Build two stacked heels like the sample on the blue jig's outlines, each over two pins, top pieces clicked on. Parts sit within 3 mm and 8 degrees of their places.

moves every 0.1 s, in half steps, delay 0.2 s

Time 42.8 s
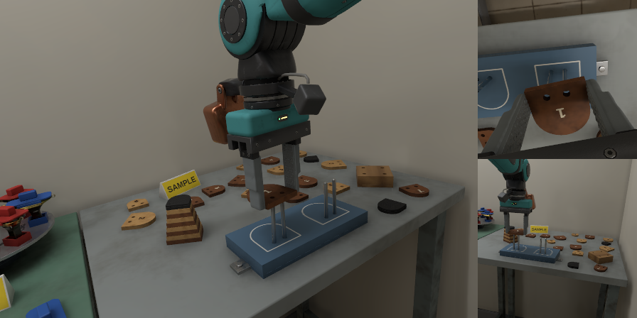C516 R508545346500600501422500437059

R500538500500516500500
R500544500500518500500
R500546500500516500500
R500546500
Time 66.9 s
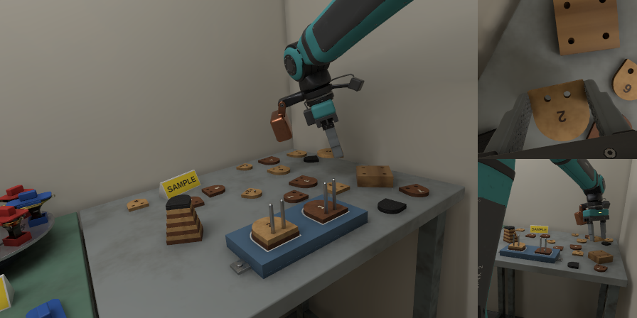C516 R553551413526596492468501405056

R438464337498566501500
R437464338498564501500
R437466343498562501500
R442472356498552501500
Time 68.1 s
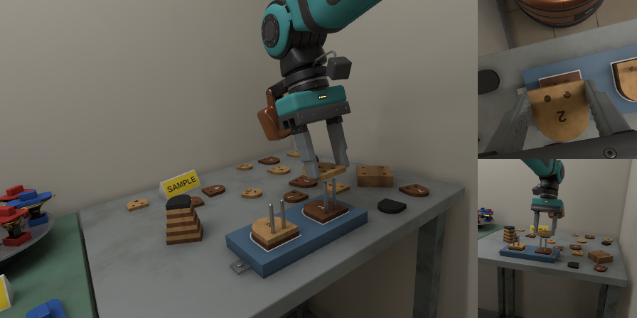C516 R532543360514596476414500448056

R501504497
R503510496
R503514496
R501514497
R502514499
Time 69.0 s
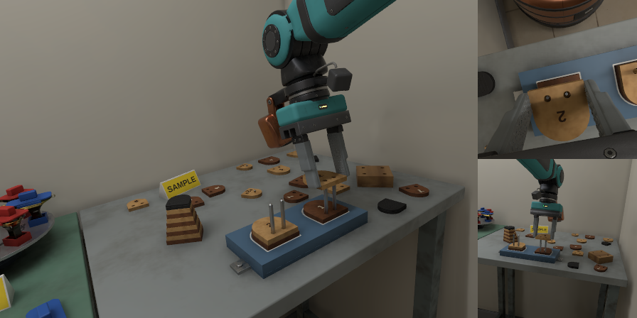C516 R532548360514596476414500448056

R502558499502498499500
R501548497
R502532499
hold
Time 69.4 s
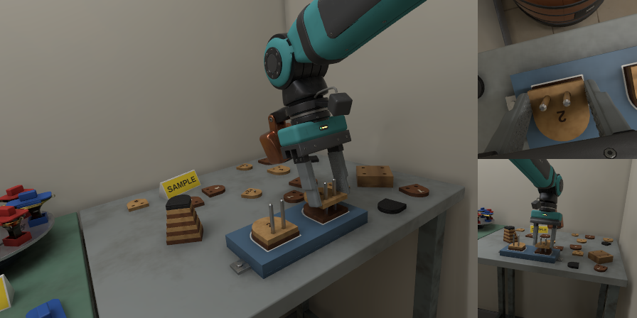C516 R532556360515596476415500448056

R502506499
hold
hold
R501498497500500500512
hold
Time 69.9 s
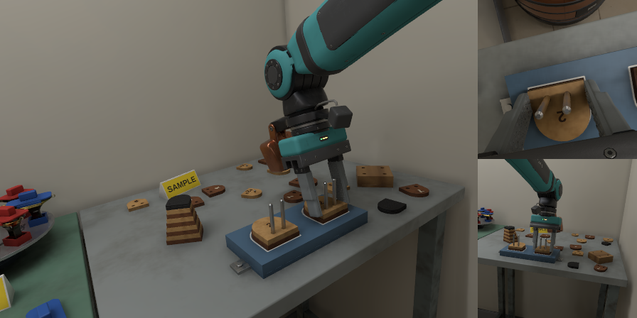C516 R532559360515596477415500448056

hold
hold
R501484502500504500500
R500458509501510502500
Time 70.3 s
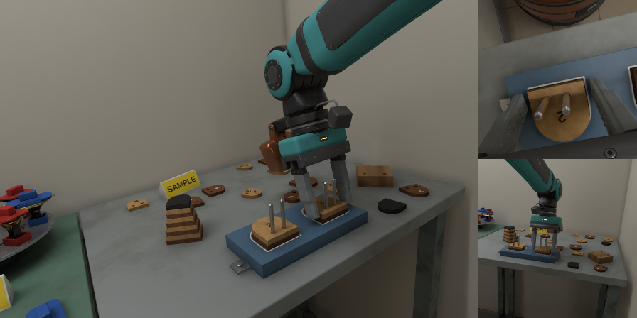C516 R532559360515596477415500448068

R499438523504530503500
R497434543506558503500
R495448560508582502500
R494470570508598502500
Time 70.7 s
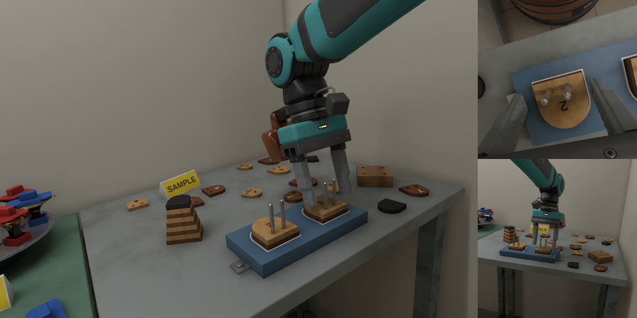C516 R532551363511597476409500459068

R494488570510606501500
R496498566511608499500
R496504562511608499500
R498506561510608497500
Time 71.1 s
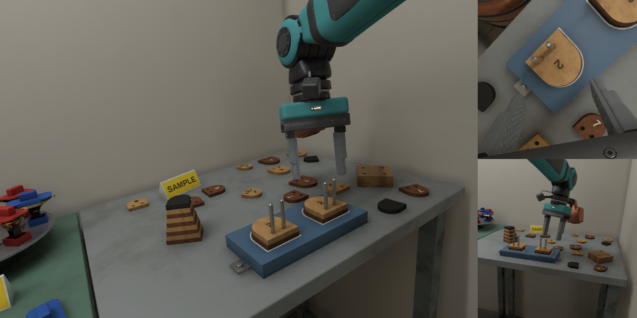C516 R530548374497598479401500514068

R497508559509608495500
R499508560508608493500
R499508560508608493500
R501508559507608492500
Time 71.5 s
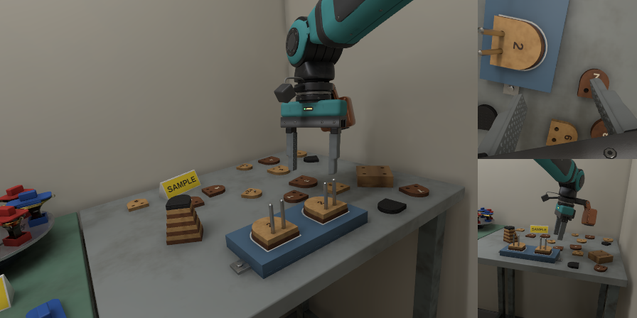C516 R530550385489599489432501573068

R501508559506608490500
R501508559504608491500
R501510559503608489500
R504512560501608490500
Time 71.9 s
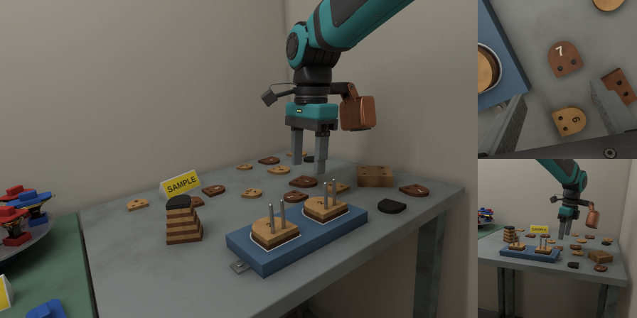C516 R530551394490599497478500597068

R502514561499608489500
R504516564497606490500
R503522563498598492500
R502526561496586493500
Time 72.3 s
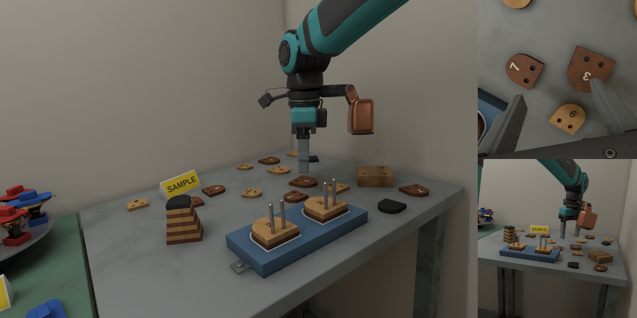C516 R530554404496600501536500593068

R502532549497566495500
R501534534498544497500
R501530518499524498500
R501518506
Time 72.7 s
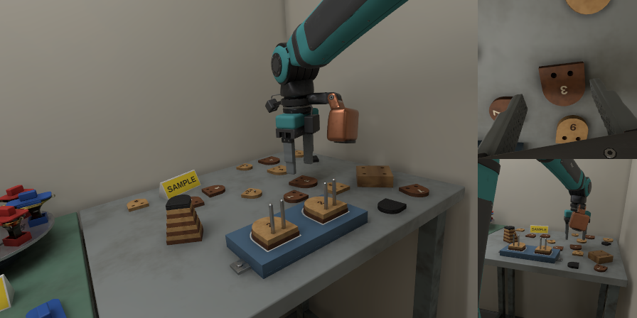C516 R530559413500600500572500569068

hold
hold
hold
hold
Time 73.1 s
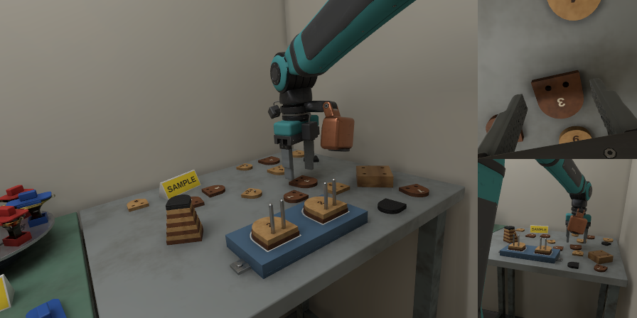C516 R530561413500600500574500567068

R502514499
R502530499
R502534499
R501524497
R501510497
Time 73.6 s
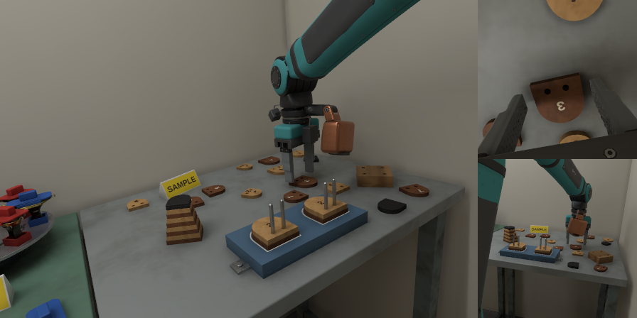C516 R530566414500600500574500567068

R501502497501500502474
hold
hold
R502498499500500500500
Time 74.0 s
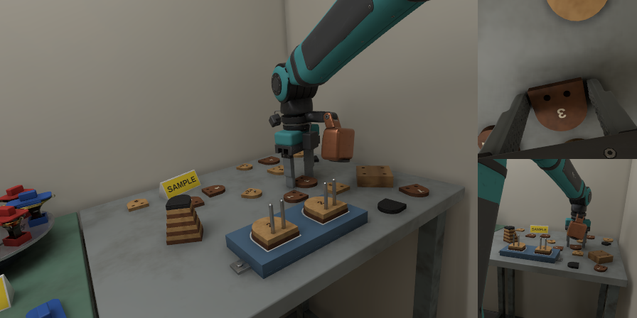C516 R530567413500600500574500567053

R501494497
R501470493500496500500
R497440483500488500500
R488416458500464500500
R479410434500438500500
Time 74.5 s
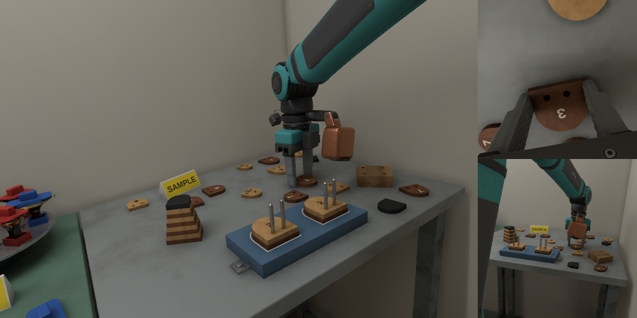C516 R530562412500600500572500570053

R474428416500414500500
R472446410500402500500
R472466413500394500500
R474476416500392500500
